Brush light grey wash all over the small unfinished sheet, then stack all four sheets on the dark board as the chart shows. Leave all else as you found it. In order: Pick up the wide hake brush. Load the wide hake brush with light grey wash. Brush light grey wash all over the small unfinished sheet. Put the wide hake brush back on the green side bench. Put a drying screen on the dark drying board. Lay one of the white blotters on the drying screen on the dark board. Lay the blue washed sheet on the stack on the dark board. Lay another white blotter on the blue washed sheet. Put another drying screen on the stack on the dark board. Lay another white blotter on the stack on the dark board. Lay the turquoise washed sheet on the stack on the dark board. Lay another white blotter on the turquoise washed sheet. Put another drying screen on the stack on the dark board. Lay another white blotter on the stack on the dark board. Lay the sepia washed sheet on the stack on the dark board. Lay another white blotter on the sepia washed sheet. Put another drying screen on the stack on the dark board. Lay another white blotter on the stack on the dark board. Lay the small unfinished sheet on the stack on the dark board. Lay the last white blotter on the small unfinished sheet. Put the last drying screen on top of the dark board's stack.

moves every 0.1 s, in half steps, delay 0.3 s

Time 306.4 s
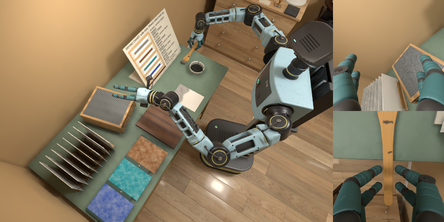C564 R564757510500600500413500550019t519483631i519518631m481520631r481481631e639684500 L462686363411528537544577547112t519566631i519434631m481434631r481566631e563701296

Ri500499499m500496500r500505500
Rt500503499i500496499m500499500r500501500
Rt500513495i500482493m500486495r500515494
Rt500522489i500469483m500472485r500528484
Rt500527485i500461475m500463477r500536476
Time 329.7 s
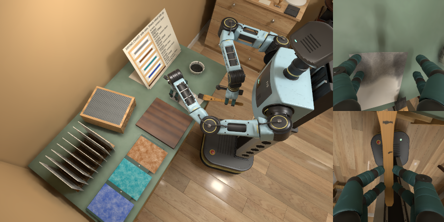C564 R600742387519598493535500594011t518487631i519514631m481514630r481487630e595681467 L531751410518594527553467578100t519558631i519442631m481442631r481558631e563707332

R374512557 Lm500499500
R410526541 Li500498500
R450538523
R496536499
R528524479
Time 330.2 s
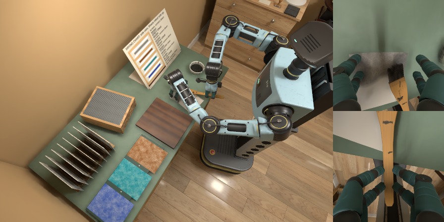C564 R575744398520598492535500594011t518487631i519514631m481514630r481487630e597682471 L531751410518594527552467579100t519558631i519442631m481442631r481558631e563707331

R548510466 Lm500499501
R557504460
R560500459e491494485
R562500458
R562500458
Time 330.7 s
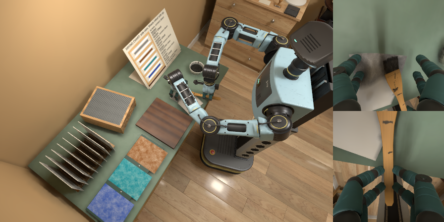C564 R578748395519598493535500594011t518487631i519514631m481514630r481487631e596684469 L531751410518594527552467579100t519558631i519442631m481442631r481558631e563707331

R562500458
R562500458t501524488i500463475
R562500458
R562500458
R562500458
